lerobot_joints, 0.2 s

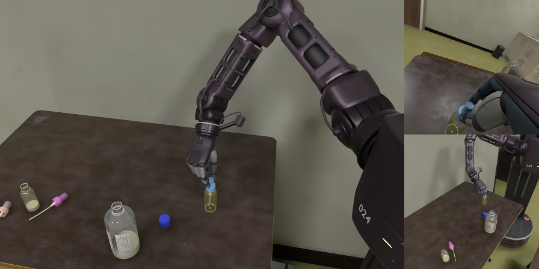R joints -18 119 -30 114 6 31 84, 327 -313 101, -17 26 -95, 74 67 5, 3, tips 14 29 104, 13 51 106, 5 38 52, -8 35 48, -18 35 43. Torso joints 589. Camera 495 290 731, -19 -77 -61, -97 24 0
{"j1.pos": -18.0, "j2.pos": 118.6, "j3.pos": -30.4, "j4.pos": 113.9, "j5.pos": 6.4, "j6.pos": 31.5, "j7.pos": 84.3, "grip.pos": 3, "thumb_x.pos": 13.8, "thumb_y.pos": 29.3, "thumb_z.pos": 104.2, "index_x.pos": 12.9, "index_y.pos": 51.2, "index_z.pos": 105.8, "middle_x.pos": 5.3, "middle_y.pos": 37.9, "middle_z.pos": 52.3, "ring_x.pos": -8.3, "ring_y.pos": 35.2, "ring_z.pos": 47.5, "little_x.pos": -18.1, "little_y.pos": 34.7, "little_z.pos": 43.1, "t1.pos": 588.9}

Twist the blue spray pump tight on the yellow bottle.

{"j1.pos": -2.3, "j2.pos": 114.8, "j3.pos": -45.6, "j4.pos": 122.5, "j5.pos": 18.2, "j6.pos": 13.9, "j7.pos": 86.3, "grip.pos": 0, "thumb_x.pos": 13.3, "thumb_y.pos": 42.1, "thumb_z.pos": 100.1, "index_x.pos": 15.0, "index_y.pos": 36.8, "index_z.pos": 100.9, "middle_x.pos": 5.3, "middle_y.pos": 37.9, "middle_z.pos": 52.2, "ring_x.pos": -8.8, "ring_y.pos": 34.7, "ring_z.pos": 47.8, "little_x.pos": -17.4, "little_y.pos": 33.9, "little_z.pos": 43.9, "t1.pos": 588.3}
